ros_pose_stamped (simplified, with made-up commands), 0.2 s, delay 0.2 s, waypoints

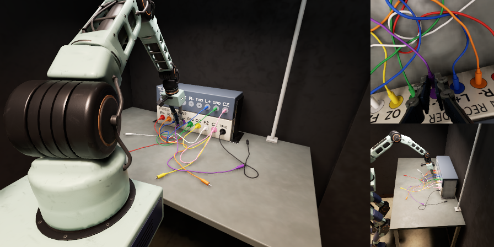R 706 83 67, 33 -7 -94, 18 98 -1, 11. Base. Camera -157 -224 444, 88 28 -39, 31 -95 3
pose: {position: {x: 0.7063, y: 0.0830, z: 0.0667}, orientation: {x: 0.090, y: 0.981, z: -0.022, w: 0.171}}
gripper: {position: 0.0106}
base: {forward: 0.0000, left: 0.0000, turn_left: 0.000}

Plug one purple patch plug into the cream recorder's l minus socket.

pose: {position: {x: 0.7224, y: 0.0796, z: 0.0662}, orientation: {x: 0.095, y: 0.980, z: -0.022, w: 0.171}}
gripper: {position: 0.0000}
base: {forward: -0.0003, left: -0.0002, turn_left: 0.000}
